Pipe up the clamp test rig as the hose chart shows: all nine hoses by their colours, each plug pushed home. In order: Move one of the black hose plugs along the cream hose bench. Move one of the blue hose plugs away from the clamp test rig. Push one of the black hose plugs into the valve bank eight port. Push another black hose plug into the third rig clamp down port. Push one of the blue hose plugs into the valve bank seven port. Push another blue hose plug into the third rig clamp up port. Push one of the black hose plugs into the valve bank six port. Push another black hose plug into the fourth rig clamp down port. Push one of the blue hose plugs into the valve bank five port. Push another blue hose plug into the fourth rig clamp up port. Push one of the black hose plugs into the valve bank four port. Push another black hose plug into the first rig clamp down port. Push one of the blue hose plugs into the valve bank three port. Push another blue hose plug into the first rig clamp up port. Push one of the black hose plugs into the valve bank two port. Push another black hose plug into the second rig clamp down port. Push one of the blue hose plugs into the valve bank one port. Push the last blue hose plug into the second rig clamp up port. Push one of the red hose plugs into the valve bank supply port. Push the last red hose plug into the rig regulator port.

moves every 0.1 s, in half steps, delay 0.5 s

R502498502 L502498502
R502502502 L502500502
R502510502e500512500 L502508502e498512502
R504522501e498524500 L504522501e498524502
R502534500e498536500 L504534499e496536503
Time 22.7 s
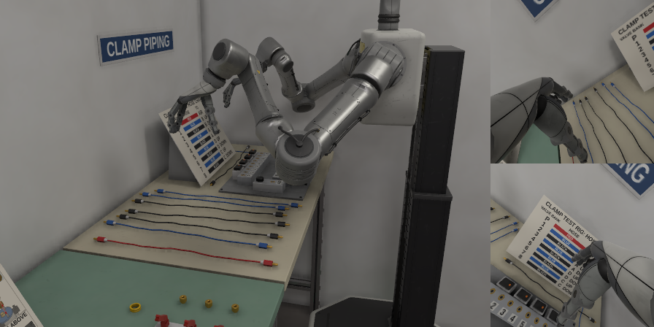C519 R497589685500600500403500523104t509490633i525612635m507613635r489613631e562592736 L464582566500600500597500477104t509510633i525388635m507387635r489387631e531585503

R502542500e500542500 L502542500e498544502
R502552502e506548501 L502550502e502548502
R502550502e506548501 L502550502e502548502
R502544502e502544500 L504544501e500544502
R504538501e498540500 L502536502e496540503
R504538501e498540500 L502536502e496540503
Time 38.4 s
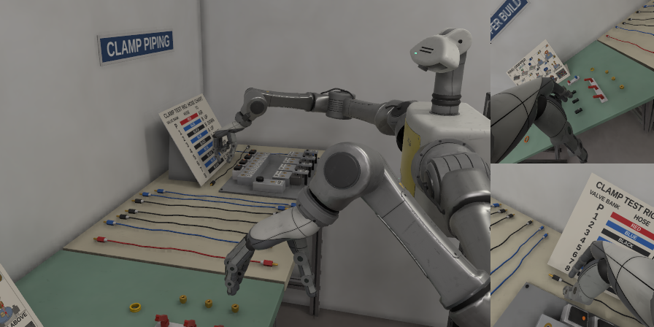C519 R478633645495598483405501532007t516532633i517563634m507547579r489544571e589588669 L510606406500600500598500482104t509510633i525388635m507387635r489387631e595612371

R489514504
R490514504
R492512503i500501500
R494510503
R496504501500500502500
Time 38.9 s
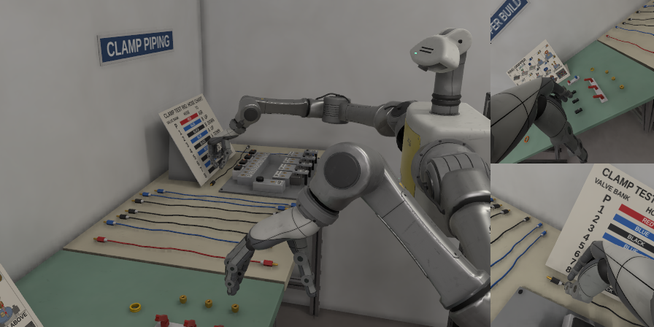C519 R473639647495598483405501532004t516535634i517565635m507547580r489544571e585592667 L510606406500600500598500482104t509510633i525388635m507387635r489387631e595612371

R500500500
hold
hold
hold
R503512504500498500500t500502500i500497500
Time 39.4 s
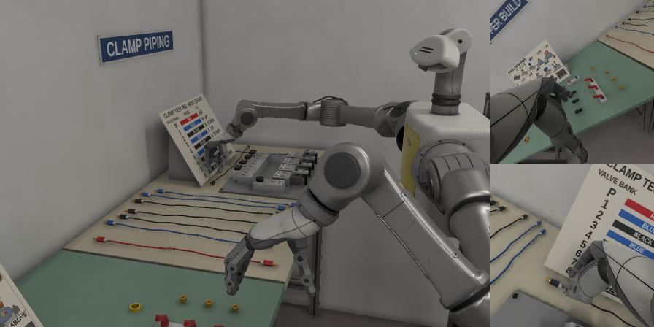C519 R471642647495598483405500532007t516534634i517567635m507547581r489544571e583594666 L510606406500600500598500482104t509510633i525388635m507387635r489387631e595612371

R503526506500496500500t500504500i500496500
R503532506500494500500i500496500
R503530506t500503500
R505524503t500505499i501494498m500500499r500500499
R504518499t500499500i500499500r500499500
R498508488t500501500i500499500
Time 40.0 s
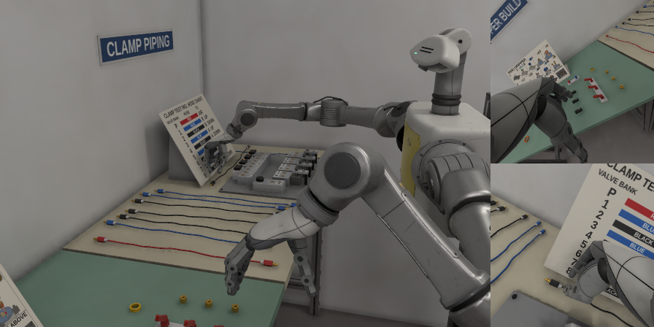C519 R471644648495598484405500531006t516535634i517566635m507547581r489544571e583595666 L510606406500600500598500482104t509510633i525388635m507387635r489387631e595612371

R494502479t500506498i501494498m500500498r500500498
R490498467500498500500t500499501i500501501m500500501r500501500
R487496462500496500500t499500500i500500501m500500501
R483496458500496500500t500503499i501497499m500500498r500500499
R482498456500496500500t500503499r500500497
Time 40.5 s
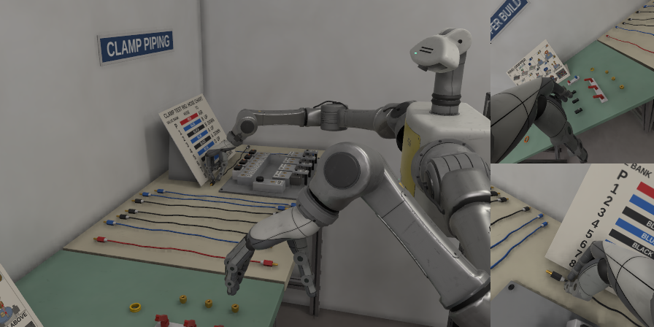C519 R471651648495598483404500529000t517539634i517561635m507547580r489543571e583598666 L510606406500600500598500482104t509510633i525388635m507387635r489387631e595612371

R485498460500496500500t500503500i500497499m500500496
R488498468500496500500m500500497r500500497
R489500473500496500500t500501500 L502498502
R491502481
R494500491500498500500i500501500m500501501
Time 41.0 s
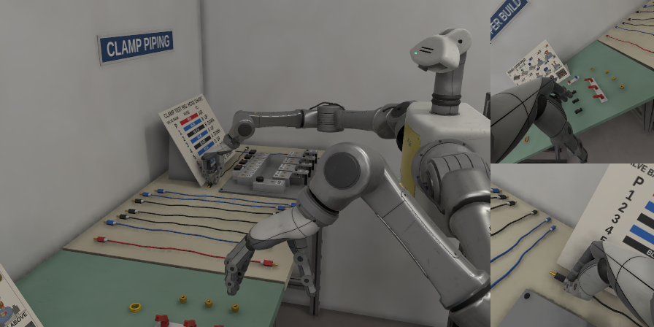C519 R467651639496598483404500526000t517540633i518558635m507547578r489544570e578599663 L510606406500600500598500482104t509510633i525388635m507387635r489387631e595612371

Rt500499500m500501502r500500501
Ri500501501m500501503
Ri500501501m499501504r500500502
R500496500r500500502
R504474499502500498500
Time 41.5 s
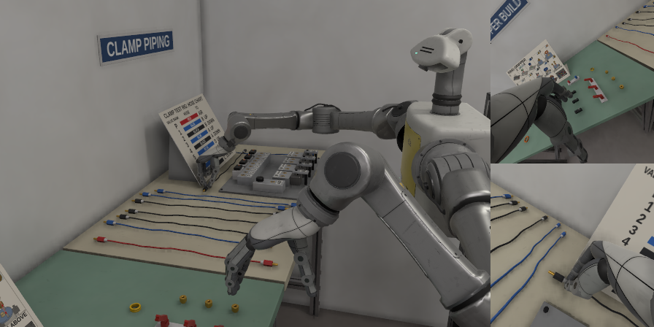C519 R464650632496599484403500524000t517542634i518557634m507546573r489544566e574599661 L510606406500600500598500481104t509510633i525388635m507387635r489387631e595612371

R512450500506498497500m500501503r500500501
R531436493513498496500t499498501i499504500m500500503r500500503
R546432484519500495500
R547442480519500495500m500500502
R536456484515500495500
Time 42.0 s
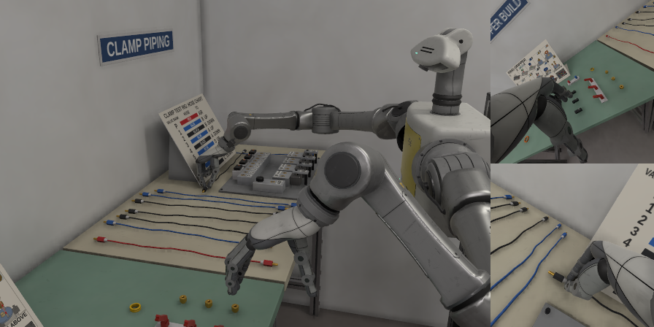C519 R464650631496599484403500524000t517541634i518559635m507546576r489544569e574598661 L510606406500600500598500482104t509510633i525388635m507387635r489387631e595612371

R521476492510500496500
R508492499
hold
hold
hold
